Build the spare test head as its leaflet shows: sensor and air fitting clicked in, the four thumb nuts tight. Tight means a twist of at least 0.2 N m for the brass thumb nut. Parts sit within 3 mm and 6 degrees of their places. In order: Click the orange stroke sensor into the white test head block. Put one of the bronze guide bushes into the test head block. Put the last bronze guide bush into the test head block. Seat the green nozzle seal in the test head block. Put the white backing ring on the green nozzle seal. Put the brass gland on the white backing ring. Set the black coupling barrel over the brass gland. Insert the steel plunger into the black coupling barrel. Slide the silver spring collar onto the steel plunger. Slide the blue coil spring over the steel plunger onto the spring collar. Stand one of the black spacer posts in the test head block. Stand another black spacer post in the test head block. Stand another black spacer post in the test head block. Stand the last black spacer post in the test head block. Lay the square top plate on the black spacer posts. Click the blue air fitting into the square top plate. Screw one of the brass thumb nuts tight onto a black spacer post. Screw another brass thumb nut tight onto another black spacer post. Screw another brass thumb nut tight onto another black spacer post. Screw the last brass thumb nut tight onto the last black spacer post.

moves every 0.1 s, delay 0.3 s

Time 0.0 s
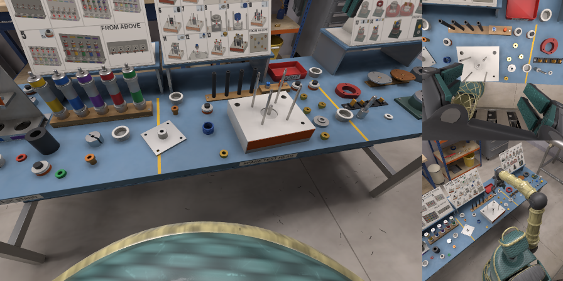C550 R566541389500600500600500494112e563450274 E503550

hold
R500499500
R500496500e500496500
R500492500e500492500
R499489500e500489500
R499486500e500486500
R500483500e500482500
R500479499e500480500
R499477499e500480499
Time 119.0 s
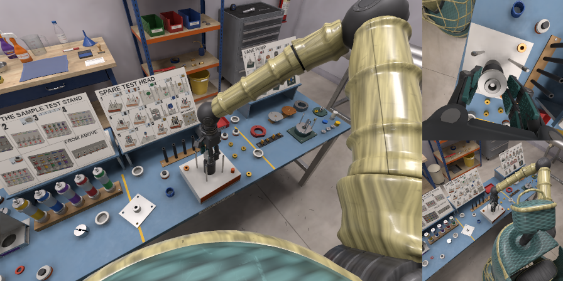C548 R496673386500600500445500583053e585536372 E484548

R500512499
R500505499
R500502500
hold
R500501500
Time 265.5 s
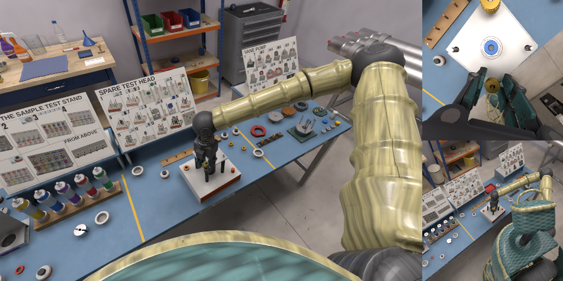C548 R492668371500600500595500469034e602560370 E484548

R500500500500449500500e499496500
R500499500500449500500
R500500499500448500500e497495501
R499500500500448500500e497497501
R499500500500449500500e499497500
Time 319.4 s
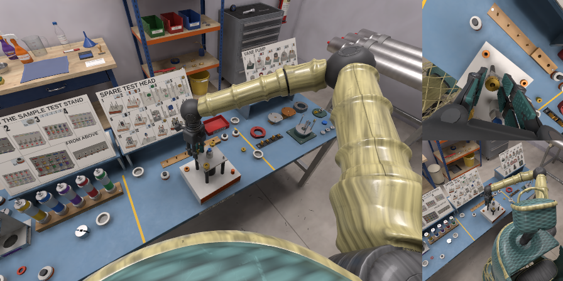C548 R480670389500600500541500591034e590565376 E484548

R499499500500448500500e499498501
R499500499500448500500e500498500
R500500500500449500500e499498501
R500500499500449500500e499498500
R500499500500449500500e499498501
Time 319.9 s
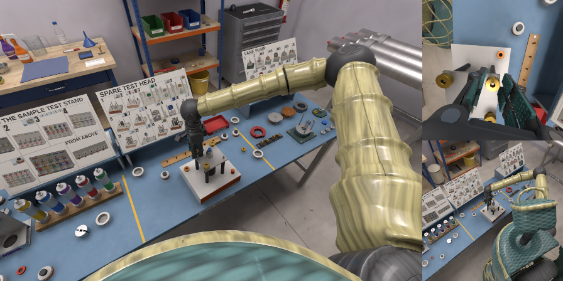C548 R480670390500600500447500585034e590564376 E484548

R500500500500449500500e500500500
R499499500500448500500e499499501
R500500499500453500500
R500500500500473500500
R500499500500492500500
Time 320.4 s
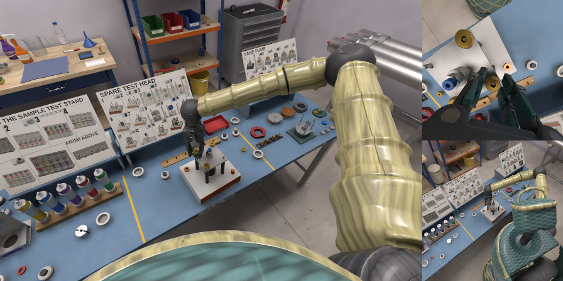C548 R480670389500600500400500503034e589563376 E484548

hold
R500500500500500500479
Re501503500
hold
hold
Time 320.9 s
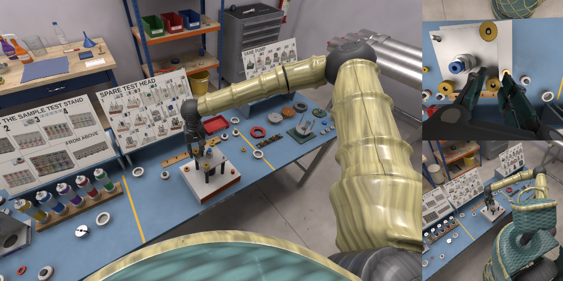C548 R480670390500600500402500478032e589562376 E484548

hold
hold
R500500500501522500500e500501500
R500500500501543500500e500502500
R500500500500550500500
R500500500500550500500e500501500
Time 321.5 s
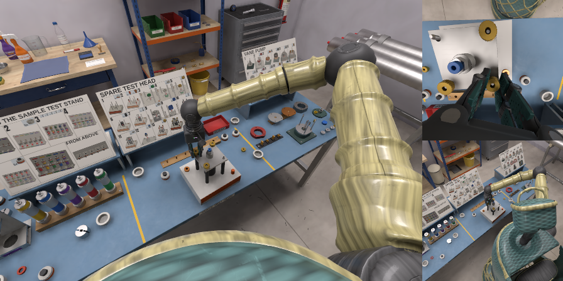C548 R480670390500600500400500491021e589563376 E484548

R500500500500550500500e502504500
R500500500500550500500
R500500500500550500500e501502500
R500500500500550500500
R500500500500550500500e502503500
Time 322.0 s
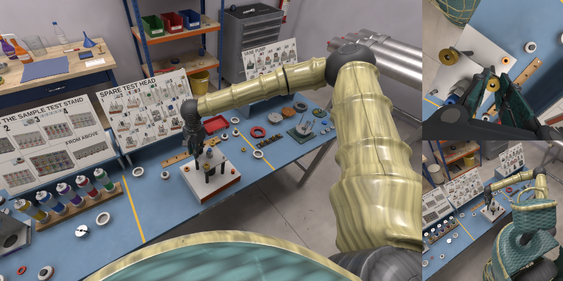C548 R480670389500600500435500576021e589563376 E484548

R500500500500550500500
R500500500500550500500e502503500
R500500500500550500500
R500500500500550500500e502503500
R500500500500550500500
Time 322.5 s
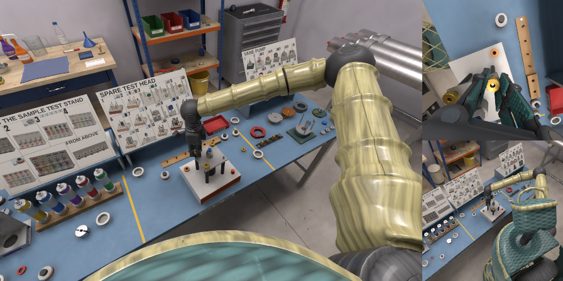C548 R480670390500600500525500597021e590565376 E484548

R500500500500550500500e502502500
R500500500500551500500e503504499
R500500500501550500500
R500500500501550500500e502502500
R500500500500548500500
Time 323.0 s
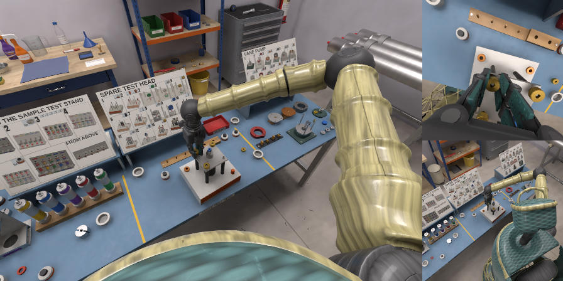C548 R480669390500600500594500535021e591565375 E484548

R500500500500536500500e501502500
R500500500500524500500
R500500500500516500500
R500500500500510500500
hold
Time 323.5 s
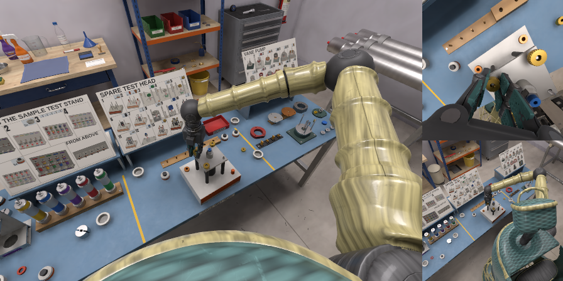C548 R480670390500600500594500465022e591567375 E484548

hold
R500500500500503500500
R500500500500503500515
R500500500500502500512
hold
hold
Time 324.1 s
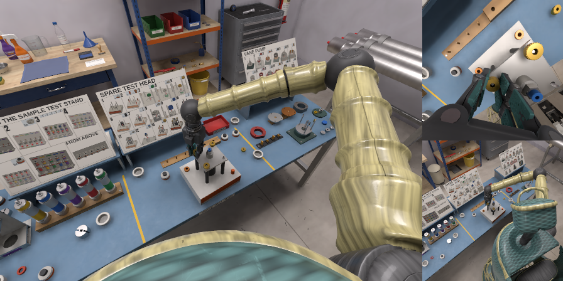C548 R480670390500600500591500458022e591566375 E484548

hold
hold
hold
hold
R500501499
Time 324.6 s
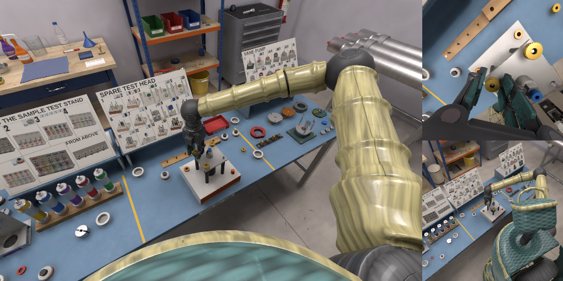C548 R480670390500600500590500456034e591567375 E484548

R500502499
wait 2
R499487500e503496499
R500474501e507488497
R505463507500497500500e511483495
R511460514500495500516e515482493
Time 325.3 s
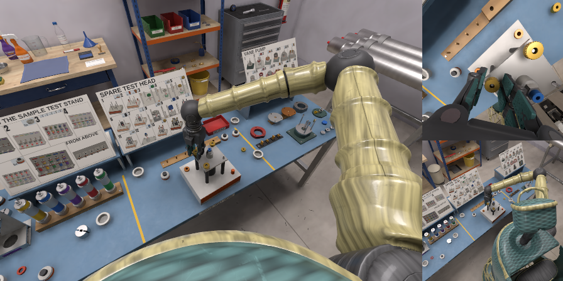C548 R480669389499600500590500456034e591566375 E484548

R519471526500494500500e518487492
R526487536500494500500e518495492
R530503541500495499500e517504494
R531512540500496499500e514509495
R532517537500496500500e513511496
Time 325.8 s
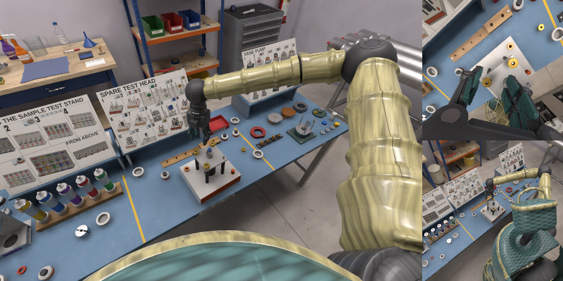C548 R488653401499600500593501464050e600559372 E484548

R533519535500496500500e513511495
R536521532501496499500e514512495
R538521528501496499500e515511493
R541522523501495500500e519511491
R543523517501495500500e520511490
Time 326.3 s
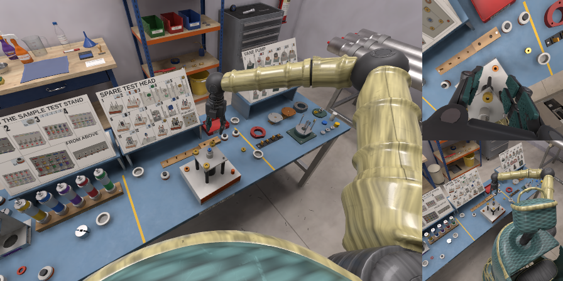C548 R506662421500600499596500472050e607565369 E484548

R546523511501496500500e523510488
R545526507500496500500e523512487
R541530505500496500500e519513489
R536536503501495500500e514515491
R527541502501495499500e507518495
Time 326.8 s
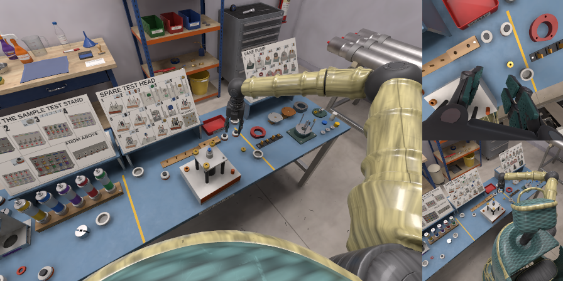C548 R530675430499600500598501480050e618571363 E484548

R519544501500496499500e500520500
R510541500500497500500e494518503
R505531500501497500500e495514502
R502518500e495507502
R499515498e495508502
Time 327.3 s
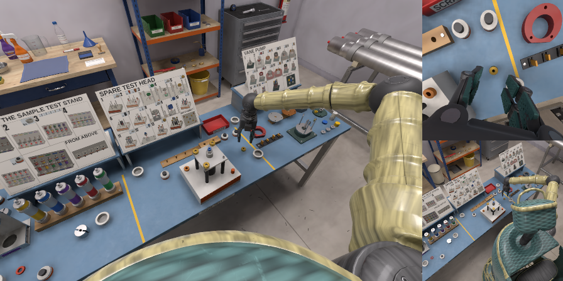C548 R544696431500600499599500488050e621580361 E484548

R498508500e498505501
hold
R499501500
hold
hold
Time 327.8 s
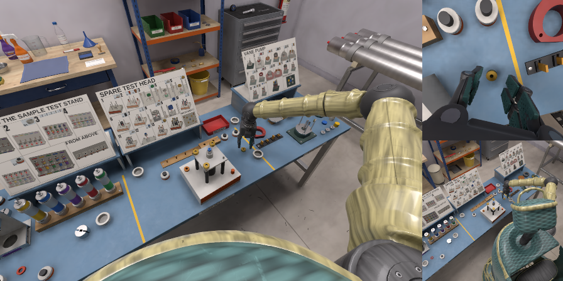C548 R544704431500600500599500490050e619583361 E484548

R499499499
R499501499500500500493
R499509499
R498518499
R498521500
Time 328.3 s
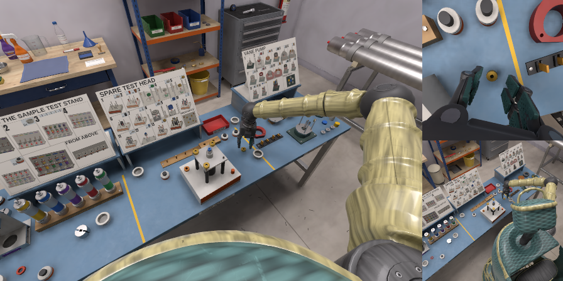C548 R544704431500600500599500490049e619584362 E484548

R499519500
R499513499500500500500
R499507499
R500503500e500505499
R500502500
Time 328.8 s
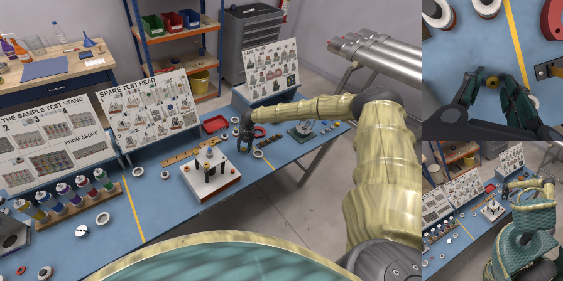C548 R543714431500600500599500490043e615588363 E484548

hold
hold
R499499499500500500470
hold
hold
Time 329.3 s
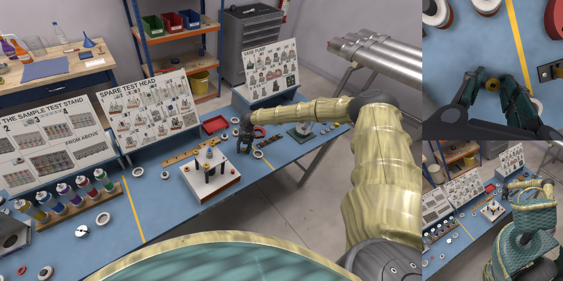C548 R543716431500600500599500490043e615590363 E484548

R500500500
hold
hold
hold
R499491499500497500500
R499483499500493500500
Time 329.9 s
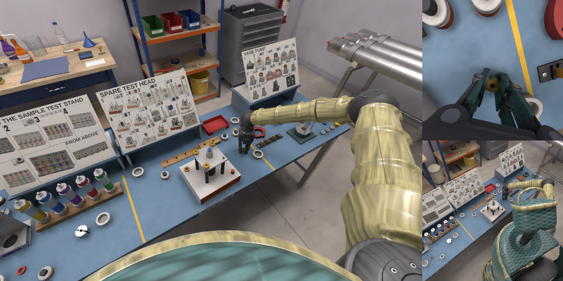C548 R543716431499600500599501490022e615590363 E484548

R499478498500488500500
R497476496500484500500e507490497
R495476494500481499500e507490496
R494477492500481499500
R492476490500481500500
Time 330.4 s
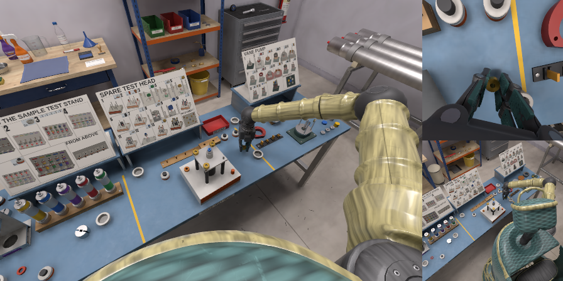C548 R543708430499600500600501507022e618585362 E484548

R491476487499481500500
R489476485499481500500e507491496
R488477483499481500500
R487477481499481500500
R486477480500481500500
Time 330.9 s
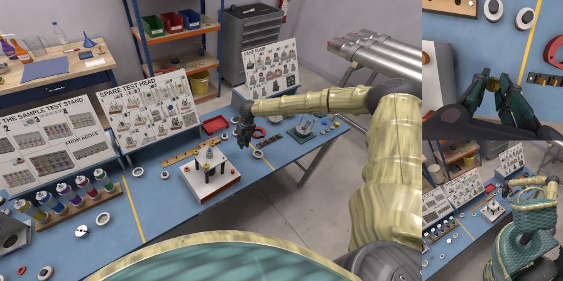C548 R539694424500600500590500543022e622578360 E484548

R486479480500481500500
R486480481499481500500e503492498
R487481481499481500500e502494498
R487481482500482500500e502492499
R487480481500482499500e502492499
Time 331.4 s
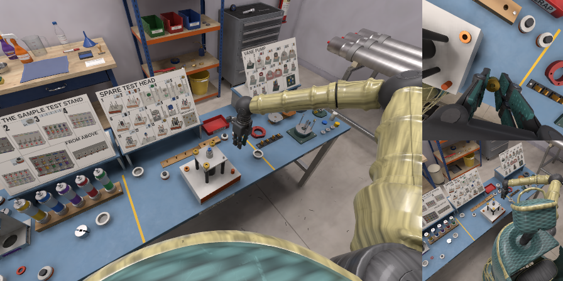C548 R532683414500600500569500572022e625572358 E484548

R486479482500481500500e500490500
R487483480499481500500e500493500
R487480482499481500500e500491499
R487481482499481500500e499492501
R487481481499481500500e499492500
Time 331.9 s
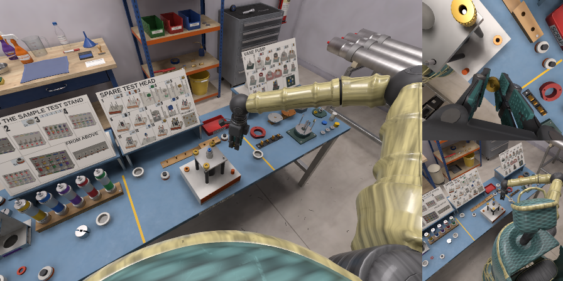C548 R525672403500600501539500592022e626568358 E484548

R486480481500481500500e498490501
R486481480500481500500e498492501
R487479482500481500500e497491501
R488481482499481500500e497492501
R488482482499482500500e496492502
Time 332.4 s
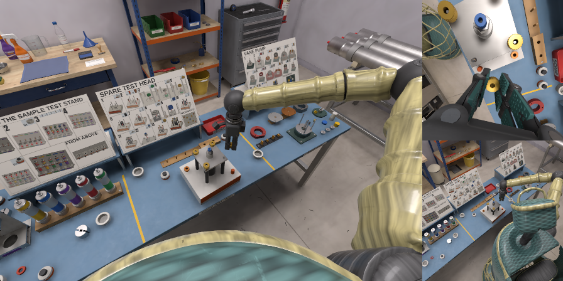C548 R518662393500600501503499600022e625563357 E484548

R488483483500484500500e496492502
R491489487500487500500e496495502
R494496492500491500500e497498502
R496503496500495500500e497501502
R498507498e498503502
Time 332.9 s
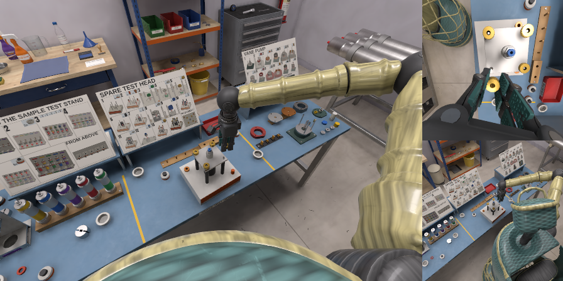C548 R512653384500600501472499596022e624559358 E484548

R500507499
R500504499
R500503499
R499502500
R499502500
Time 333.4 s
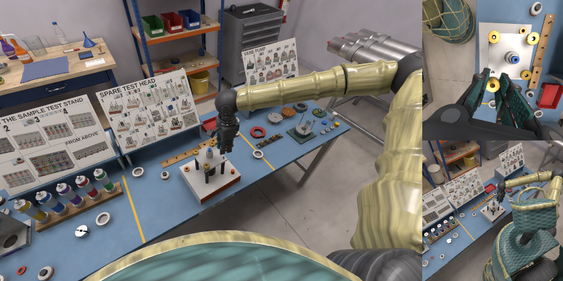C548 R511656383500600500467500595022e623560359 E484548

hold
hold
hold
R499505500
R499513500
R499516500
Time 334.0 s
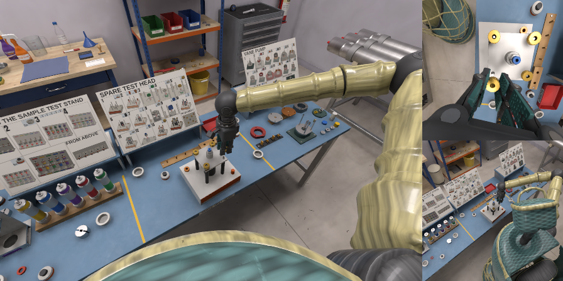C548 R511657383500600501467499595022e623560359 E484548

R500515500
R500514499e499509502
R500513499
R500512500
R500511500
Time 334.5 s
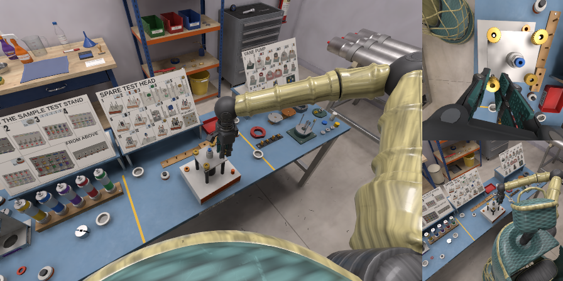C548 R511664383500600500467500595022e621563360 E484548

hold
R500501499
hold
hold
R500501500500521500500e500504500
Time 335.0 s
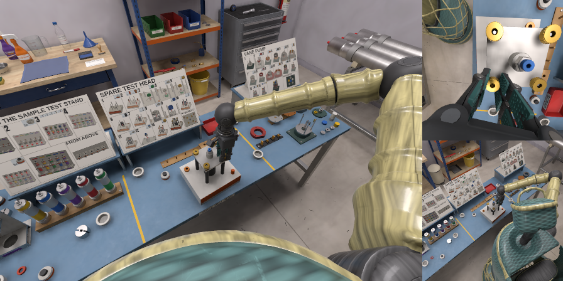C548 R511669383500600500467499595022e620565361 E484548

R500501500500542500500
R500501500500549500500e501505500
R500501499500550500500
R500501499500550500500e502505499
R500501499500550500500
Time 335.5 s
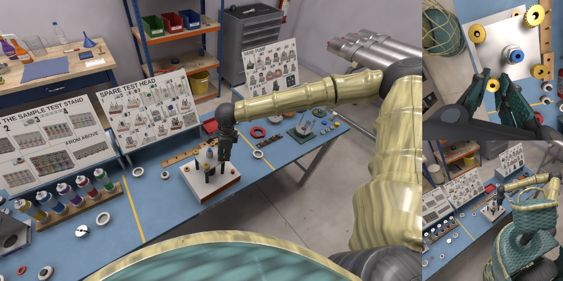C548 R511669383500600500516500599022e621566361 E484548

R500501499500550500500e502506500
R500501499500550500500
R500501499500550500500e502505499
R500501499500551500500
R500501499500550500500e502507499
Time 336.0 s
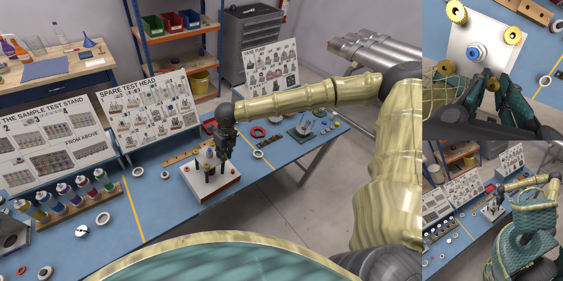C548 R511669383500600500589500545022e621568361 E484548

R499501499500550500500
R499501499501550500500e502507499
R499501499501550500500
R499501499500550501500e502505499
R499501499500550501500
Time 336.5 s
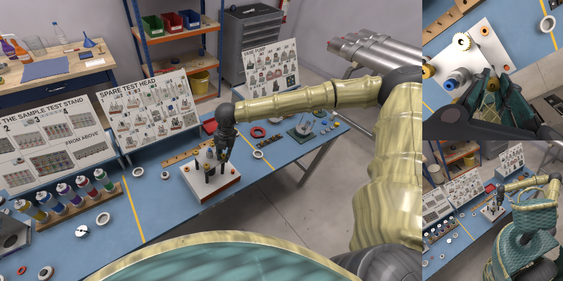C548 R511668383500600500589500453022e622571360 E484548

R499501499500550500500
R499501499500540500500e503507499
R499501499501520500500
hold
hold
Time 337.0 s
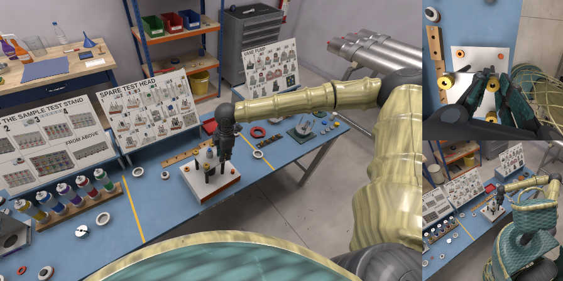C548 R511669383500600500519500402022e623573360 E484548

R499501499500500500514
R499501499500500500512
hold
hold
R500500500500497500500
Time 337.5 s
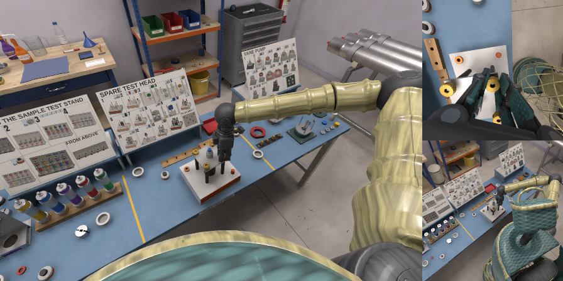C548 R511669383500600500514500401034e623574360 E484548

R500500500500480500500
R499499500500460500500e500497501
R499499500500450500500
R499500499500449500500e498496501
R499499499500449500500
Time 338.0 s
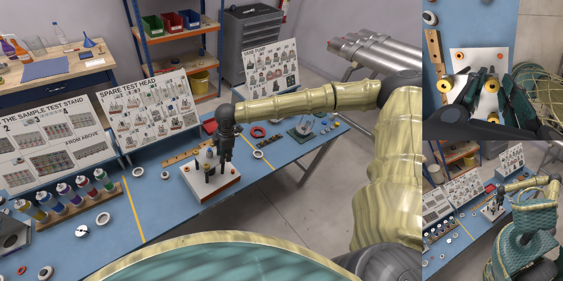C548 R511669383500600500544500410034e623573360 E484548

R500500499500448500500e499497501
R500499501500448500500
R500500500500449500500e498497501
R499499500500449499500
R500500499500449499500e498498501
